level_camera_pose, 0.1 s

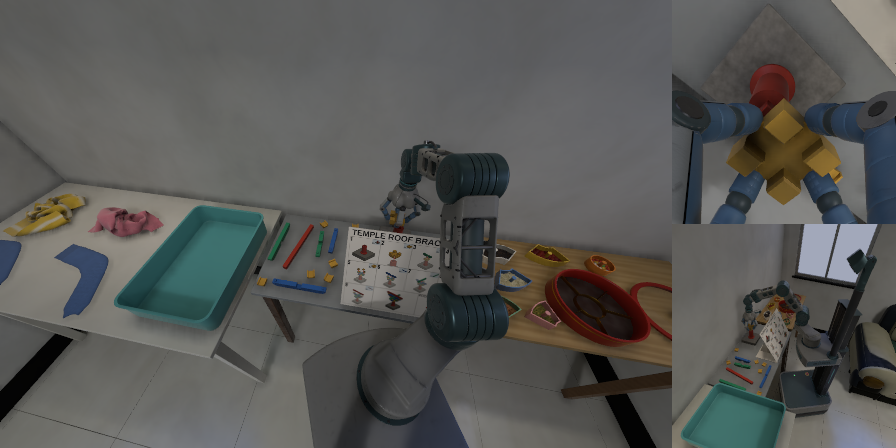R 244 645 615, -1 100 1, -98 -1 21, 51, tips 0 -35 157, 34 0 157, 0 35 157, -35 0 157. Base. Head -15 48. Camera 1552, 0 74 67, 100 0 0
R561661404499600501402499521051t500500500i500500500m500500500r500500500 B500500500 E500500

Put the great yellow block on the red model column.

R565662404500600500402500519036t500510497i484500494m500483494r517500494
